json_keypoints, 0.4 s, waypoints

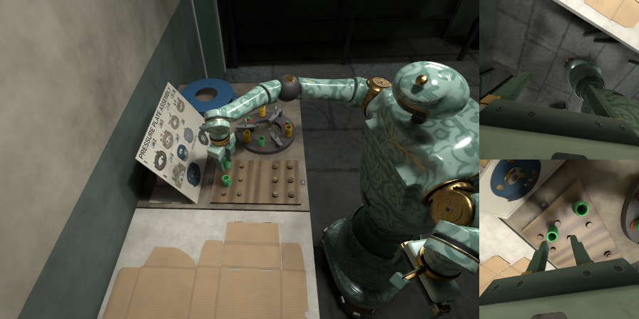R 659 -162 107, -1 0 -100, -61 -79 0, 43. L 284 378 221, 0 0 -100, 0 -100 0, 110. Base. Camera 633 543 925, -3 -66 -75, -99 14 -8
{"right": {"points": [660.1, -162.6, 226.7, 678.6, -137.5, 106.6, 640.1, -187.5, 106.8]}, "left": {"points": [284.4, 378.4, 340.5, 284.5, 313.5, 220.5, 284.4, 443.5, 220.6]}, "base": [0.0, 0.0, 0.000]}

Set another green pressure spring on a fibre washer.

{"right": {"points": [666.7, -144.4, 193.1, 685.9, -119.3, 73.1, 647.3, -169.2, 73.1]}, "left": {"points": [284.3, 378.5, 340.5, 284.4, 313.5, 220.5, 284.3, 443.5, 220.5]}, "base": [0.0, 0.1, 0.000]}
